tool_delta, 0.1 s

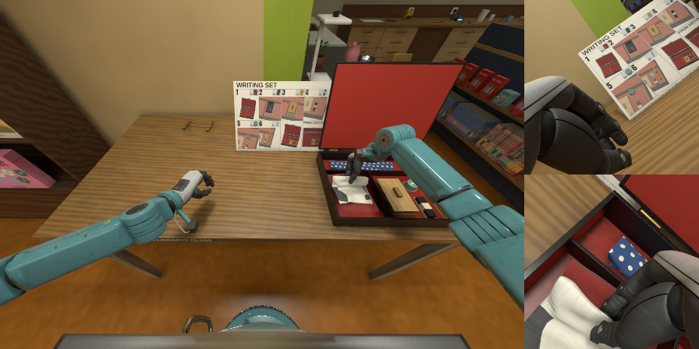R 336 512 429, -7 94 -32, 1 33 95, 0, tips 15 36 126, 21 52 126, 4 50 127. L -173 457 346, 25 85 46, -13 50 -85, 4, tips 15 -37 124, 21 -57 126, 4 -56 125. Base. Head 0 49. Camera 1363, 0 75 66, 100 0 0

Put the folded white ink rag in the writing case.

R500502502500500500500t501513496i500495498m500494497 L500500500500500500499t500500500i500500500m500499500 B500500500
